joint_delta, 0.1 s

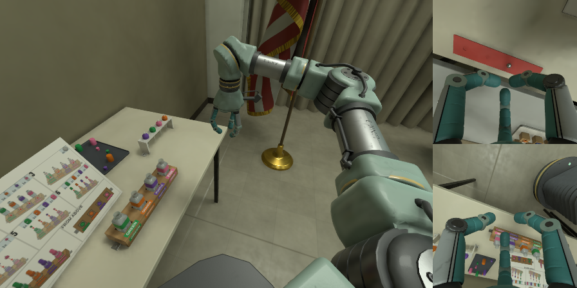R joints 100 52 -90 87 -126 121 51, 533 -352 284, 0 0 -100, -54 84 0, 35, tips 0 -26 146, 22 13 146, -22 13 146. L joints 68 62 -77 53 -124 90 -126, 506 612 81, 5 5 -100, -1 -100 -5, 15, tips 0 16 132, 14 -8 132, -14 -8 132. Torso joints 377. Base. Camera 99 -43 662, 66 -40 -64, -52 -86 0

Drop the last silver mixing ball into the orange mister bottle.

R500501500501500500500500t500500500i501500500m499500500 L447472515454525436505499t500499500i500500500m500500500 B500500500
